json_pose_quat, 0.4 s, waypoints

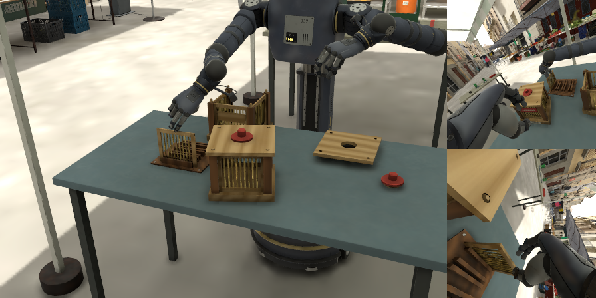R 765 -167 157, 5 -59 -81, 100 10 0, 24, tips 15 28 124, 24 66 126, 7 66 125, -10 40 66, -21 39 59. L 559 262 324, 15 -38 -91, -77 54 -35, 24, tips 15 -27 124, 24 -66 125, 7 -66 125, -10 -40 66, -22 -39 59. Base. Camera 1951 721 783, -77 -46 -44, -50 87 -5
{"right": {"position": [0.765, -0.167, 0.157], "rotation": [0.228, 0.638, 0.705, -0.209], "gripper": 0.024, "thumb": [0.015, 0.028, 0.124], "index": [0.024, 0.066, 0.126], "middle": [0.007, 0.066, 0.125], "ring": [-0.010, 0.040, 0.066], "little": [-0.021, 0.039, 0.059]}, "left": {"position": [0.559, 0.262, 0.324], "rotation": [0.020, 0.433, -0.877, 0.208], "gripper": 0.024, "thumb": [0.015, -0.027, 0.124], "index": [0.024, -0.066, 0.125], "middle": [0.007, -0.066, 0.125], "ring": [-0.010, -0.040, 0.066], "little": [-0.022, -0.039, 0.059]}, "base": [0.000, 0.000, 0.000]}

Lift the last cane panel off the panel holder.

{"right": {"position": [0.766, -0.176, 0.131], "rotation": [0.229, 0.638, 0.705, -0.208], "gripper": 0.006, "thumb": [0.015, 0.036, 0.124], "index": [0.024, 0.055, 0.125], "middle": [0.007, 0.057, 0.125], "ring": [-0.010, 0.041, 0.066]}, "left": {"gripper": 0.025, "index": [0.024, -0.067, 0.125], "middle": [0.006, -0.066, 0.125], "little": [-0.021, -0.039, 0.059]}}
